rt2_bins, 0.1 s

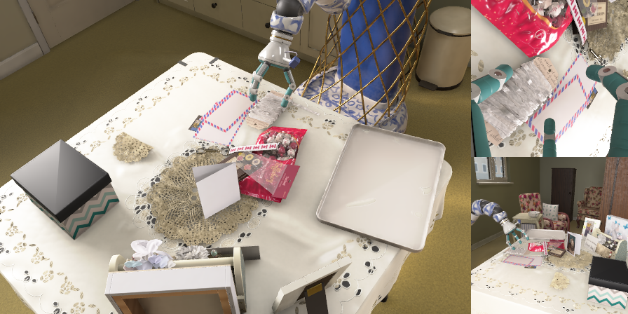R 724 285 72, 58 20 -79, 65 -70 31, 103, tips 0 -60 147, 51 30 147, -51 30 147. Camera 1304 1035 870, -35 -58 -74, -79 60 -9

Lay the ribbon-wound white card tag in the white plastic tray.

0 128 128 125 128 128 128 69 128 128 128 128 128 128 128 128 128
